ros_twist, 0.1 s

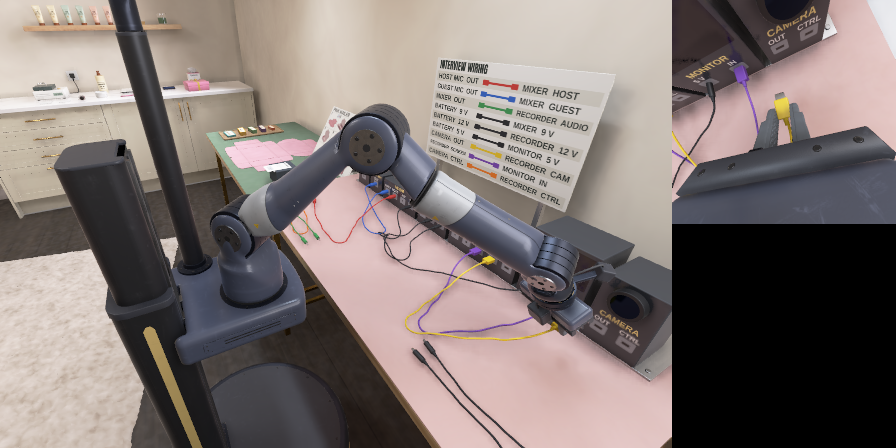R 565 -436 910, 53 0 -85, -9 -99 -5, 19. Base. Camera -42 -670 1429, 38 77 -51, 89 -45 -1

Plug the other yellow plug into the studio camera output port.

twist: {linear: {x: 0.161, y: -0.074, z: -0.084}, angular: {x: -0.10, y: -0.10, z: 0.28}}
gripper: {position: 0.000}
cmd_vel: {linear: {x: 0.000, y: 0.000}, angular: {z: 0.00}}
